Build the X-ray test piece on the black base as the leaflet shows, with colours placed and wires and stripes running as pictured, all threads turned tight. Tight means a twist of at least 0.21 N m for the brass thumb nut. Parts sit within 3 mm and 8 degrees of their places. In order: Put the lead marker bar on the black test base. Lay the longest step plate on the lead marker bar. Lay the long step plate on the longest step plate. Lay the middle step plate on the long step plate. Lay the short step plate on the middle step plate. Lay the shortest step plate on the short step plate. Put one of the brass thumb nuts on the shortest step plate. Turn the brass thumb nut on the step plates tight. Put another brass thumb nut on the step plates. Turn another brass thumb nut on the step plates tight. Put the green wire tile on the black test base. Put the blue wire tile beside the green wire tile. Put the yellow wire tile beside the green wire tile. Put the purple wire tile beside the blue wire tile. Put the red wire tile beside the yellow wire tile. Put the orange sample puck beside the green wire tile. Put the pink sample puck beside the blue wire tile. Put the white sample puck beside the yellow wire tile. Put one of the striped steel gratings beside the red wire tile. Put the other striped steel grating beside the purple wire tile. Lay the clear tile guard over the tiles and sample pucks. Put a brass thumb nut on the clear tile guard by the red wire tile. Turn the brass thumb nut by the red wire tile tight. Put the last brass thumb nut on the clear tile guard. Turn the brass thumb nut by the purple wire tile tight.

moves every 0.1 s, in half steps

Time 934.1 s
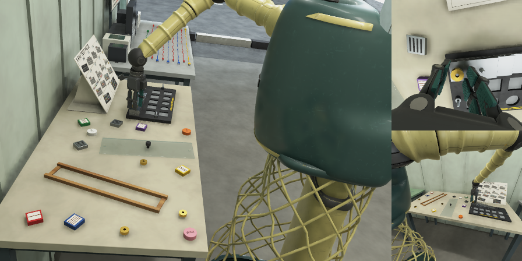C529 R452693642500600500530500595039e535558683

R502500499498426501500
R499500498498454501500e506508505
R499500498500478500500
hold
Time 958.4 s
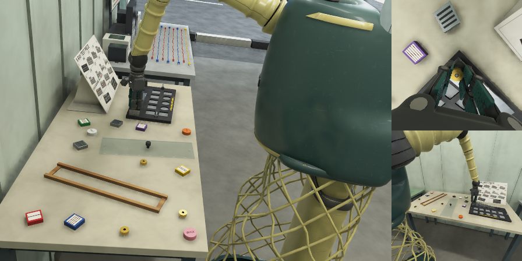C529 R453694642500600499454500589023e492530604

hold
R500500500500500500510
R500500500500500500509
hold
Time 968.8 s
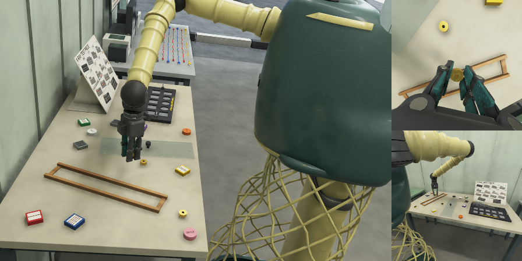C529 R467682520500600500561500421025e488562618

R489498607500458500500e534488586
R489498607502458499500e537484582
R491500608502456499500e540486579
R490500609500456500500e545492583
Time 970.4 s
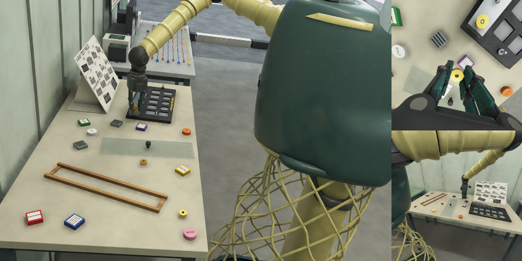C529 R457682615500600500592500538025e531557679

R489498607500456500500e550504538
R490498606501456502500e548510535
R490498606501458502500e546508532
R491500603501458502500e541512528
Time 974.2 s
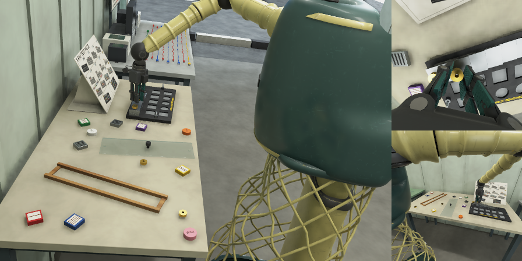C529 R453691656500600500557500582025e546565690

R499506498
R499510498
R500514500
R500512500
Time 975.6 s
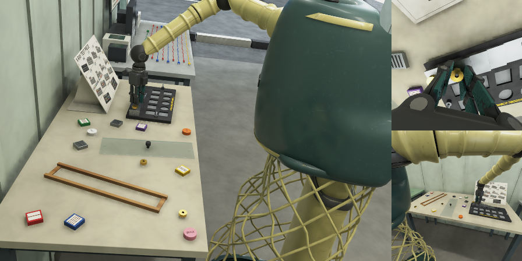C529 R452694656500600499560501580025e545566690

R500500500502536499500
R500500500500550500500
R500500500500560500500
R500500500502566499500
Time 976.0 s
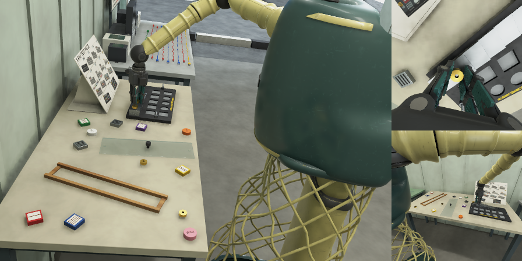C529 R452694656500600499586501551024e544564689

R500500500502568499500
R500500500500568500500
R500500500500568500500
R500498500502570499500
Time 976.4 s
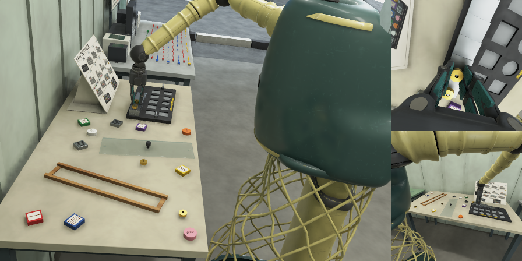C529 R452694656500600499600500502024e542562688

R500498500502570499500
R500498500502568499500
R500498500502568499500
R500498500500570500500
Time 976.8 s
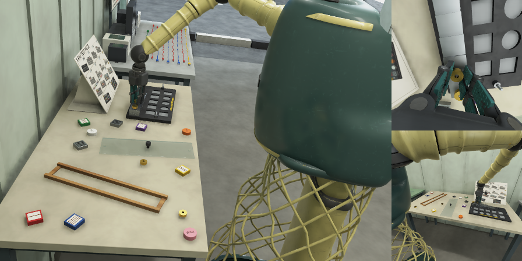C529 R452694656500600499591500458023e540558686

R500498500500570500500
R500498500502568499500
R500498500502568499500
R500498500499568498500
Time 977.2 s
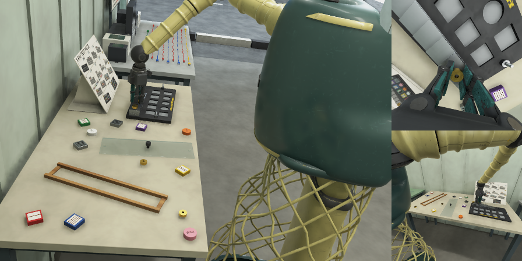C529 R452694656499600499552500415023e537554683

R500498500499568498500
R500498500502570499500
R500498500502570499500
R500498500502568499500
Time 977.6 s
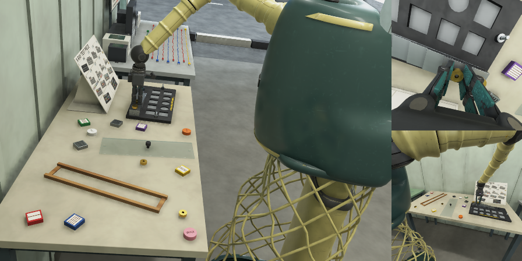C529 R452694656499600499502499400023e534550680

R500498500500568500500
R500498500500570500500
R500498500499570498500
R500498500499568498500
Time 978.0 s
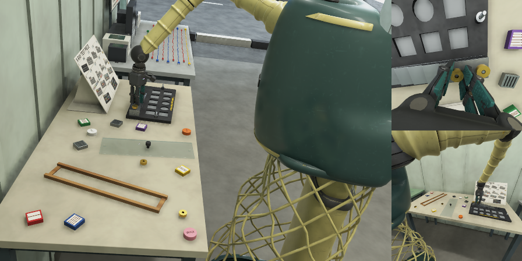C529 R452694656500600499452499412023e530546675

R500498500502568499500
R500498500502568499500
R500496500500568500500
R500496500500568500500
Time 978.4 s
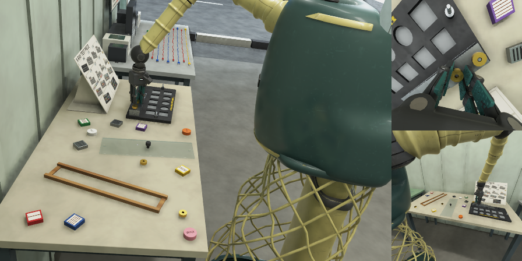C529 R452694656499600499419499442023e525541670

R500496500502570499500
R500496500502570499500
R500498500500568500500
R500498500500568500500
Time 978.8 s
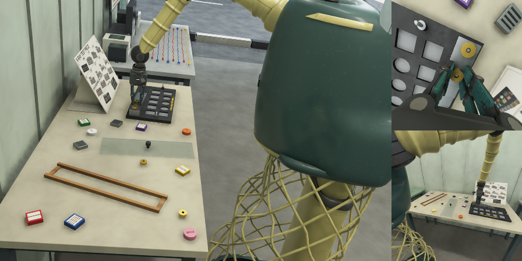C529 R453694656499600499400499490023e520537662

R500498500502568499500
R500496500502568499500
R500496500499570498500
R500496500499570498500
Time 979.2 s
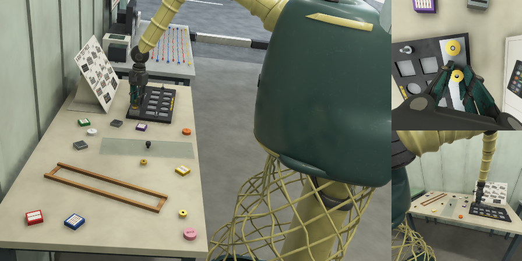C529 R453694656499600499412500547023e514533654

R500496500502566499500
R499498498502562499500
R499498498502546499500
R499498498502522499500
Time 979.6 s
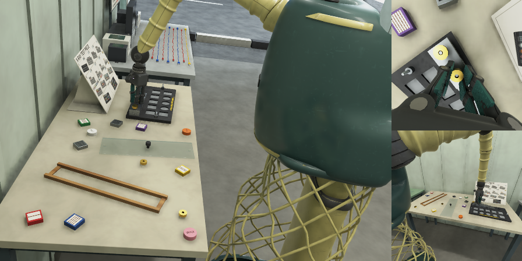C529 R453694656499600499435500576023e510531647

hold
hold
R500498500500496500510
R500498500500482500500
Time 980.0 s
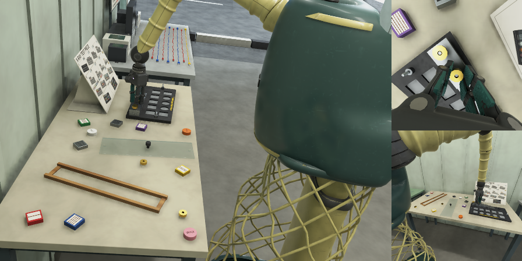C529 R452694656499600499436500576033e510531646

R500498500500464500500e514506524
R502500499500434500500
R502500499500406500500
R499500498500394500500e535520554
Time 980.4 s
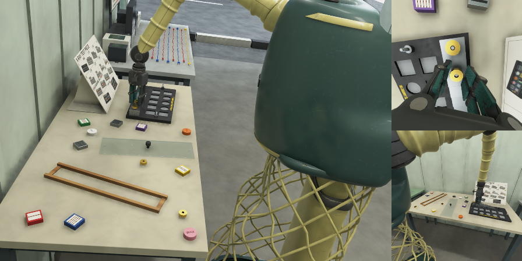C529 R452694656500600499405500531033e514533653

R499500498500392500500
R502500499500392500500
R502500499499392503500e536526553
R502500499499392503500
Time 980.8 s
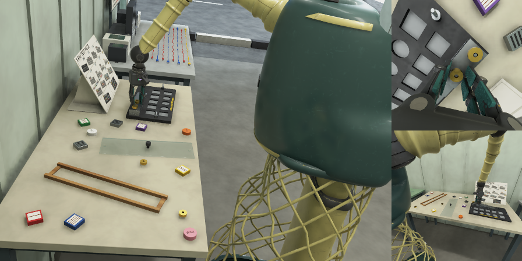C529 R452694656499600499412499452033e521538664

R500498500500392500500e536532548
R499500498500390500500
R499500498500390500500e532532539
R501500497501392502500
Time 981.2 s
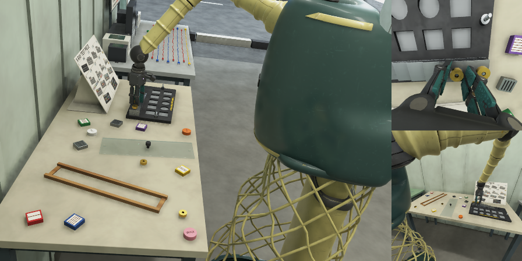C529 R452694656500600500476500403033e528545674

R502500499499392503500
R502498499498392501500e524528527
R501498497500392500500e525526526
R500500500501394502500
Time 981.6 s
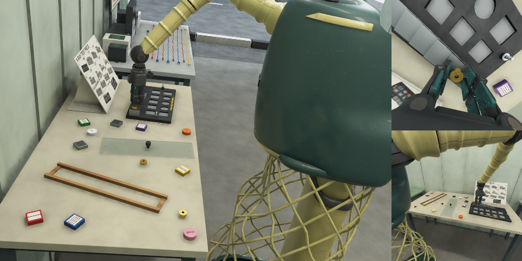C529 R452694656500600499554500416033e533550679

R499500498501396502500e518524519
R502498499500396500500
R501500497500396500500
R499500498500398500500e515522514
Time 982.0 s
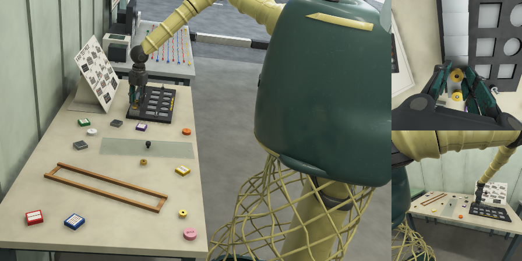C529 R452694656500600500598500478033e536554683

R500500500500398500500
R502500499499396503500
R501498497499396503500e512514511
R502498499500396500500
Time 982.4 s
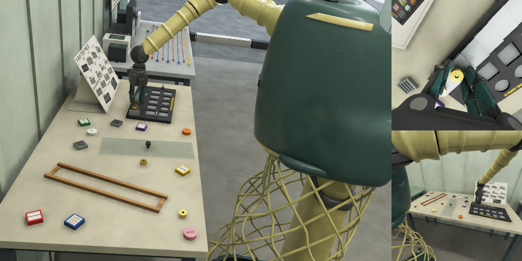C529 R452694656500600499585501553033e540558685

R500498500500396500500e511514509
R499500498500396500500
R502500499500398500500e507516507
R499498498499410503500
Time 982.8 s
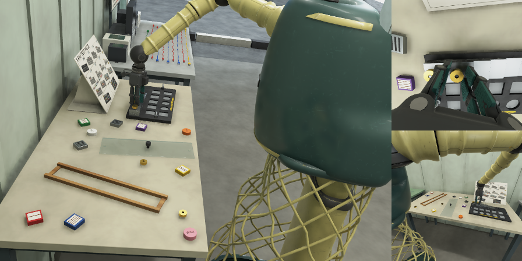C529 R452694656500600499524500597033e541561687

R500500500499436503500
R499500498500462500500
R501500497500484500500
R501498497500496500500
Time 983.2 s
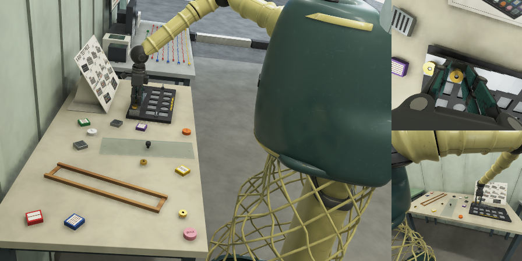C529 R452694656499600499500501600033e542562688

hold
hold
hold
R501494497
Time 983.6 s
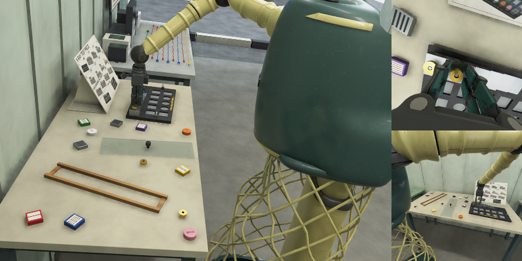C529 R452694656500600499500501600033e542562688

R501492497500506500482
R501494497500518500500
R501498497500534500500
R501498497500548500500
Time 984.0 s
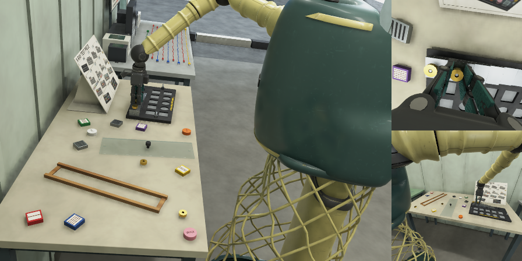C529 R452693656499600499518501598024e542560687

R501498497500558500500
R501498497499564498500
R501498497499568498500
R501498497500568500500
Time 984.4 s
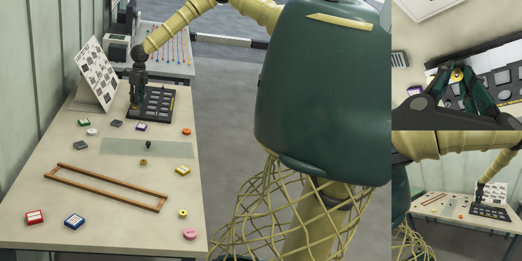C529 R452693656499600499562501578024e540558686

R501498497502568499500
R501498497500568500500
R501498497500568500500
R501498497499570498500
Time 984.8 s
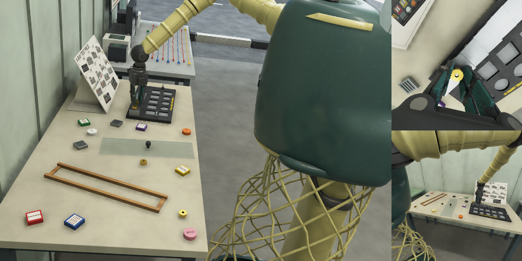C529 R452693656499600499593501538024e537554683

R501498497499570498500
R501498497500568500500
R501498497502568499500
R501498497501568497500
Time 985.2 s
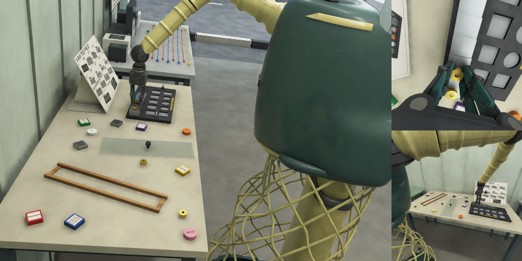C529 R452694656499600500599501486024e534550680

R501498497499568498500
R501498497500570500500
R501498497500570500500
R501498497499568498500
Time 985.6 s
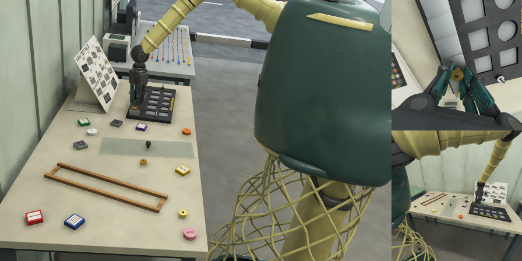C529 R452694656499600499579500439024e530546676

R499498498501568497500
R499498498501568497500
R499498498500568500500
R501496497500568500500
